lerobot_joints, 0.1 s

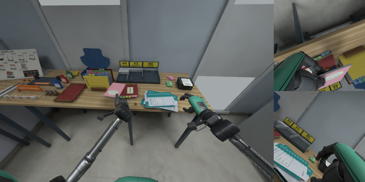R joints -18 49 -1 129 0 -28 46, 477 -251 998, 62 10 -78, 77 13 63, 42, tips 15 18 124, 24 75 126, 7 75 125, -10 40 66, -21 39 59. L joints 9 10 -32 112 -34 -73 -124, 530 156 992, 93 35 12, -14 2 99, 0, tips 15 -38 124, 24 -53 125, 7 -54 125, -10 -43 56, -22 -42 51. Torso joints 337. Base. Head 3 38. Camera 105 4 1404, 76 4 -65, 5 -100 0
{"right_j1.pos": -18.4, "right_j2.pos": 49.3, "right_j3.pos": -1.0, "right_j4.pos": 129.3, "right_j5.pos": 0.0, "right_j6.pos": -28.0, "right_j7.pos": 46.4, "right_grip.pos": 43, "right_thumb_x.pos": 14.8, "right_thumb_y.pos": 18.1, "right_thumb_z.pos": 123.9, "right_index_x.pos": 23.7, "right_index_y.pos": 74.8, "right_index_z.pos": 125.5, "right_middle_x.pos": 6.6, "right_middle_y.pos": 74.9, "right_middle_z.pos": 125.2, "right_ring_x.pos": -9.9, "right_ring_y.pos": 40.0, "right_ring_z.pos": 66.0, "right_little_x.pos": -21.0, "right_little_y.pos": 39.3, "right_little_z.pos": 59.2, "left_j1.pos": 9.2, "left_j2.pos": 9.8, "left_j3.pos": -31.7, "left_j4.pos": 112.2, "left_j5.pos": -34.1, "left_j6.pos": -73.4, "left_j7.pos": -124.2, "left_grip.pos": 0, "left_thumb_x.pos": 15.5, "left_thumb_y.pos": -38.3, "left_thumb_z.pos": 124.1, "left_index_x.pos": 23.7, "left_index_y.pos": -52.5, "left_index_z.pos": 125.2, "left_middle_x.pos": 6.8, "left_middle_y.pos": -53.6, "left_middle_z.pos": 124.5, "left_ring_x.pos": -9.9, "left_ring_y.pos": -43.1, "left_ring_z.pos": 56.0, "left_little_x.pos": -22.0, "left_little_y.pos": -41.9, "left_little_z.pos": 51.0, "t1.pos": 337.4, "forward.pos": 0.0, "left.pos": 0.0, "turn_left.pos": 0.0, "pan.pos": 3.0, "tilt.pos": 38.0}

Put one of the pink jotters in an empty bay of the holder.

{"right_j1.pos": -18.5, "right_j2.pos": 49.5, "right_j3.pos": -0.8, "right_j4.pos": 129.4, "right_j5.pos": 0.1, "right_j6.pos": -28.0, "right_j7.pos": 46.5, "right_grip.pos": 44, "right_thumb_x.pos": 15.4, "right_thumb_y.pos": 17.6, "right_thumb_z.pos": 123.9, "right_index_x.pos": 23.7, "right_index_y.pos": 74.8, "right_index_z.pos": 125.5, "right_middle_x.pos": 6.6, "right_middle_y.pos": 74.6, "right_middle_z.pos": 125.3, "right_ring_x.pos": -10.0, "right_ring_y.pos": 40.0, "right_ring_z.pos": 65.9, "right_little_x.pos": -21.4, "right_little_y.pos": 39.4, "right_little_z.pos": 58.6, "left_j1.pos": 13.6, "left_j2.pos": 9.5, "left_j3.pos": -34.0, "left_j4.pos": 108.9, "left_j5.pos": -37.0, "left_j6.pos": -82.3, "left_j7.pos": -120.3, "left_grip.pos": 0, "left_thumb_x.pos": 17.3, "left_thumb_y.pos": -51.4, "left_thumb_z.pos": 119.3, "left_index_x.pos": 21.9, "left_index_y.pos": -45.3, "left_index_z.pos": 122.4, "left_middle_x.pos": 5.9, "left_middle_y.pos": -49.0, "left_middle_z.pos": 122.3, "left_ring_x.pos": -10.2, "left_ring_y.pos": -42.6, "left_ring_z.pos": 55.8, "left_little_x.pos": -21.6, "left_little_y.pos": -41.9, "left_little_z.pos": 50.9, "t1.pos": 337.4, "forward.pos": -0.1, "left.pos": 0.0, "turn_left.pos": 0.0, "pan.pos": 3.1, "tilt.pos": 37.9}
